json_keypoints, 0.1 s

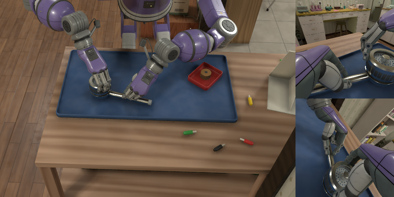R 551 -233 76, 0 0 -100, 86 52 0, 71, tips 16 6 125, 21 91 125, 4 92 125, -12 85 122. L 589 -142 35, -19 -52 -83, -94 35 -1, 2, tips 16 -34 125, 16 -58 125, 6 -44 65, -10 -42 58. Base. Camera 1457 -175 998, -66 9 -75, 10 99 3
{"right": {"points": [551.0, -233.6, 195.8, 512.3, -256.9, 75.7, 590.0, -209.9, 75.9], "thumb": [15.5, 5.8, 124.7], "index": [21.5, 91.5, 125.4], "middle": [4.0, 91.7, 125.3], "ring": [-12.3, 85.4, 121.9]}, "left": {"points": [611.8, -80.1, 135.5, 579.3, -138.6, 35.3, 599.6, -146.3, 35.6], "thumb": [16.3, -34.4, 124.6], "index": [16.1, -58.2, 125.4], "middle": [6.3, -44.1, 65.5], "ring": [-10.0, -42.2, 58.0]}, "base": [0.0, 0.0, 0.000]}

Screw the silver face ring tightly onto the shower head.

{"right": {"points": [550.9, -233.5, 192.8, 518.5, -253.0, 72.7, 583.6, -213.6, 72.8], "thumb": [17.3, 38.9, 119.9], "index": [21.0, 68.7, 124.4], "middle": [4.6, 79.2, 124.3], "ring": [-12.2, 81.5, 121.8]}, "left": {"points": [612.3, -80.6, 126.9, 580.1, -138.3, 26.3, 598.8, -145.4, 26.3], "thumb": [13.5, -42.3, 122.4], "index": [16.7, -51.1, 123.4], "middle": [6.2, -43.9, 66.0], "ring": [-10.0, -42.2, 57.9]}, "base": [0.0, -0.1, 0.000]}
